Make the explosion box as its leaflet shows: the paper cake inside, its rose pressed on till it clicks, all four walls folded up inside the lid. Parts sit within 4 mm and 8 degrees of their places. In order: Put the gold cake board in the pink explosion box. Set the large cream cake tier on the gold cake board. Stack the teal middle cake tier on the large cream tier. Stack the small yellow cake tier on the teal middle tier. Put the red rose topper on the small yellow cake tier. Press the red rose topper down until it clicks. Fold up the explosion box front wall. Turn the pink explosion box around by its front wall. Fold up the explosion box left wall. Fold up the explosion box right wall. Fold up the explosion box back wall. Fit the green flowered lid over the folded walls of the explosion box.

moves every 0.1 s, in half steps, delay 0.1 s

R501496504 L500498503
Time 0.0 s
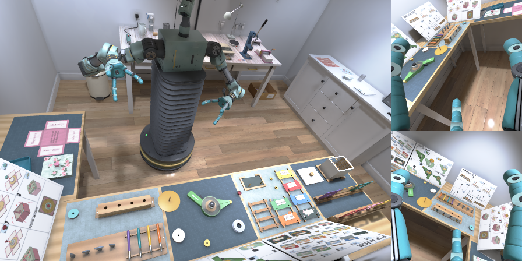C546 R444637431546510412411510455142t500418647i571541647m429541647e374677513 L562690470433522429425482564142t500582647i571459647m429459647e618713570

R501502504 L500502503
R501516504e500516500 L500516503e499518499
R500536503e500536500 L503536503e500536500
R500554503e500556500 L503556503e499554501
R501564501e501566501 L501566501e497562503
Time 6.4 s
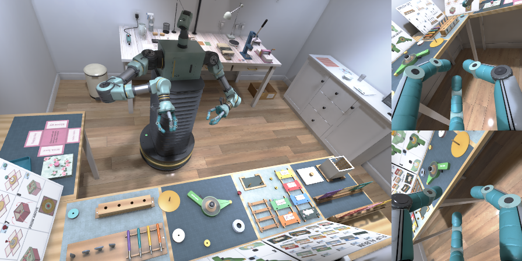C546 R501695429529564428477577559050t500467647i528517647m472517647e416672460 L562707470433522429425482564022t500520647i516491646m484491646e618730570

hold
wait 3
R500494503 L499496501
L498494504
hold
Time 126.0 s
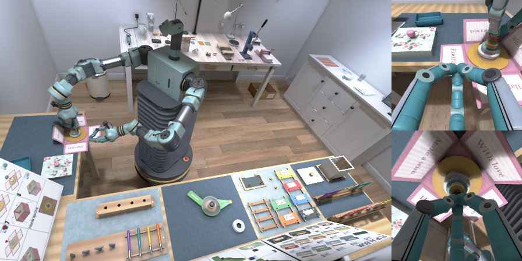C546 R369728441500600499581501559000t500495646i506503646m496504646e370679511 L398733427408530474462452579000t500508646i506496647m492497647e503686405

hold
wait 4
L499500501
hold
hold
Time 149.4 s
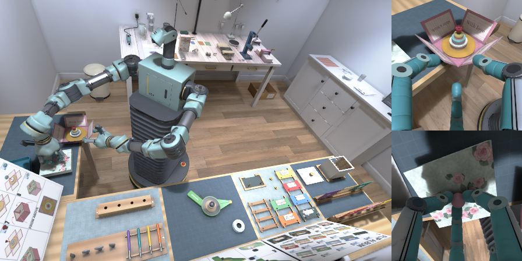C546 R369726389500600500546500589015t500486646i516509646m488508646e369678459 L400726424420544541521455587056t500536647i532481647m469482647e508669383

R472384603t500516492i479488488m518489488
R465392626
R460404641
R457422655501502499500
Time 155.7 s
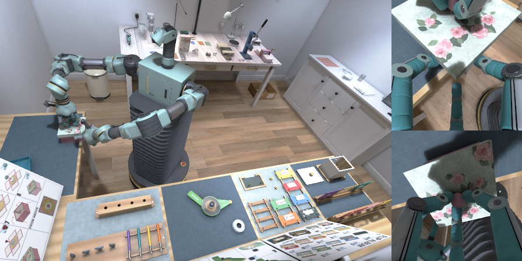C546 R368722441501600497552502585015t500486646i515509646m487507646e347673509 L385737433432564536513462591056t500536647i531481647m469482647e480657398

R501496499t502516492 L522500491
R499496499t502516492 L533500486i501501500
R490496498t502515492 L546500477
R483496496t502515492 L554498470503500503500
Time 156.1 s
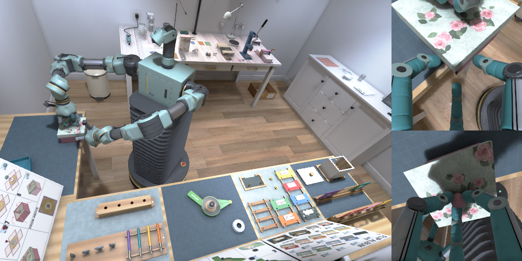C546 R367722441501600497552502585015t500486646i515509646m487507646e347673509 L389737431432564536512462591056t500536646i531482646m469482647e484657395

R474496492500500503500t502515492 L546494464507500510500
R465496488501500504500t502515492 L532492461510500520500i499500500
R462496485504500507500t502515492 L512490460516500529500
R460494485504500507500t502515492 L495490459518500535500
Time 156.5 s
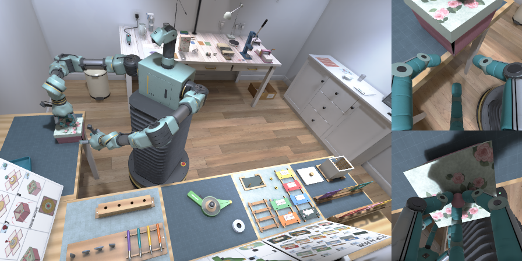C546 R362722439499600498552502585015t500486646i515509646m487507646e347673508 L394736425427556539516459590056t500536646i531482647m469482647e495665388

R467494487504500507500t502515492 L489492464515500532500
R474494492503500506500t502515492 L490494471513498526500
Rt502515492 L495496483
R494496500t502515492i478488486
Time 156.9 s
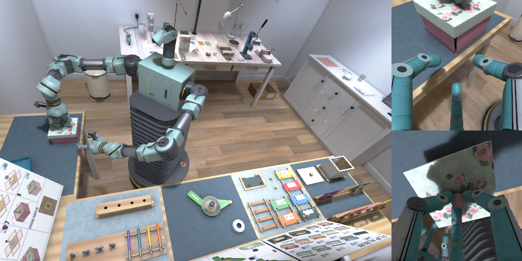C546 R358722438497600500552502585015t500486646i515509646m487507646e347673507 L392735420420543543522455586055t500536646i531482647m469482647e502679387

Rt502515492 L501496499501500504500
Rt502515492
Rt502515492
Rt502515492
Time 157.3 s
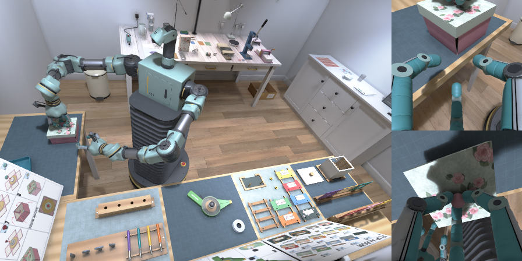C546 R357722438496600500552502586015t500486646i515509646m487507646e347673506 L391735420419540543523454586055t500536646i531482647m469482647e504683387

Rt502515492
R503498500t502515492
R503500503t502515492
R503502503t502515492
R501504504t502515492i479488487
R501504504t502515492
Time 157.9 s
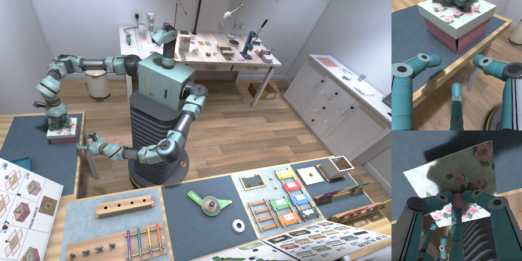C546 R357722438496600500552502586015t500486646i515509646m487507646e347673506 L391735420419540543523454586055t500536646i531482647m469482647e504683387

R501506504t502515492
R501504504t502515492
R503504503t502515492
Rt502515492
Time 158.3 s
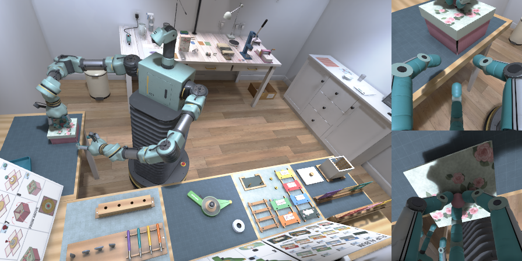C546 R357724438496600500552502585015t500486646i515509646m487507646e347674507 L391735420419540543523454586055t500536646i531482647m469482647e504683387

Rt502515492i478487486m518490489
Rt502515492
Rt502515492i479488487
R501498501t502515492
Rt502515492
Rt501512494i483490490m514492492
Rt500504498i494497497m505497497
Rt500499500i501500500m499500500
Rt500498500i502501500m498501500
Rt500497500i503501500m498502500
Rt500496500i503502500m497502500
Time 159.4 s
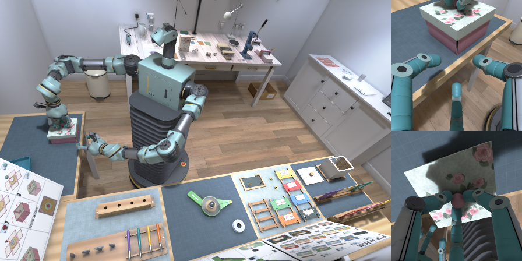C546 R357724438496600500552502585020t500483647i517510646m485508646e347674507 L392735420419540543523454586055t500536646i531482647m469482647e504683387

Rt500493500i505503500m493504500
Ri503502500m495503500
hold
hold
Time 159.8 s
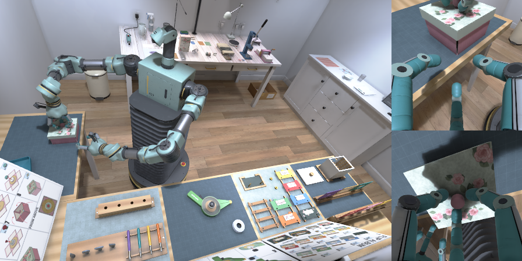C546 R357724438496600500552502585033t500476647i521512646m479512646e347674507 L391735420419540543523454586055t500536646i531482647m469482647e504683387

hold
hold
R503494500
hold
hold
R504494502
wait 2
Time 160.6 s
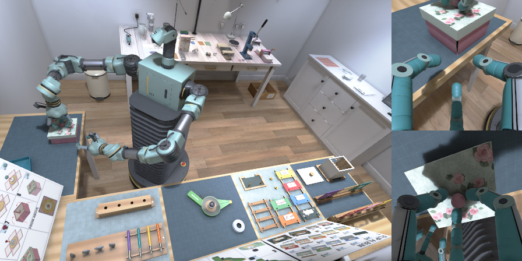C546 R357724438496600500552502585033t500476647i521512646m479512646e347674507 L391735420419540543523454586055t500536646i531482647m469482647e504683387

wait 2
R501488501497500503500 L507488499
R504478502493500507500 L512478495
R507460505487500512500 L520462493
R511446509481500517500 L527448489
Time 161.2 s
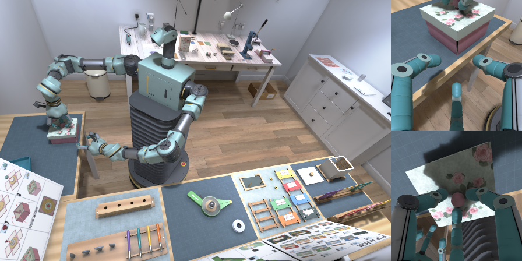C546 R357723438495600499552504585033t500476647i521512646m479512646e347673508 L392734419419540543523454586055t500536646i531482647m469482647e504682387

R522432521476500521500 L532436487
R534426531472500523500 L533432486
R546424545472500523500 L529440487
R551428551473500521500 L523454493
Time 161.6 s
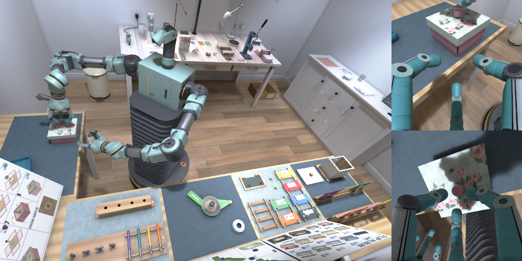C546 R359714440485598487551519584033t500476647i521512646m479512646e346670513 L396726417419540543523454586055t500536646i531482647m469482647e509675384

R547440546481500517500 L514472495
R537454534485500513500 L509484498
R523472522
hold
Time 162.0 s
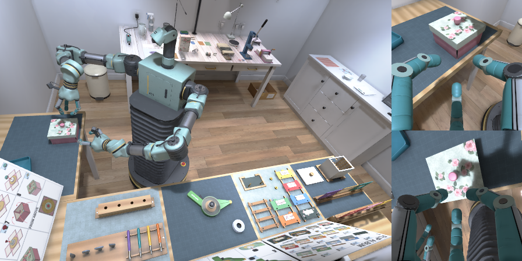C546 R365704447474593475548534581033t500476647i521512646m479512646e346665520 L399721416419540543523454586055t500536646i531482647m469482647e511671383

hold
hold
hold
hold
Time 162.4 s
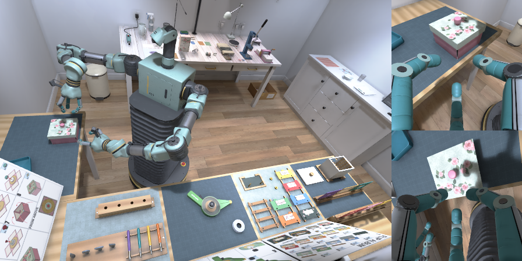C546 R366703448473593474547536580033t500476647i521512646m479512646e346664521 L399720416419540543523454586055t500536646i531482647m469482647e511670383

hold
hold
hold
hold
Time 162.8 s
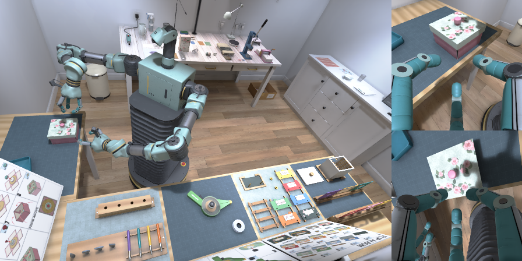C546 R366703448473593474547536580033t500476647i521512646m479512646e346664521 L399720416419540543523454586055t500536646i531482647m469482647e511670383

hold
hold
hold
hold
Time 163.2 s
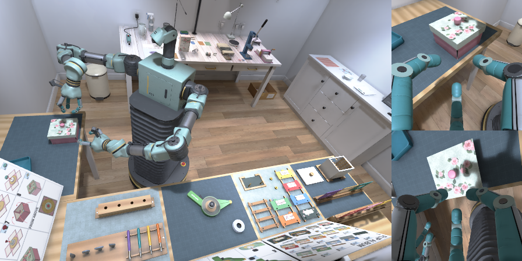C546 R366703448473593474547536580033t500476647i521512646m479512646e346664521 L399720416419540543523454586055t500536646i531482647m469482647e512670383

done
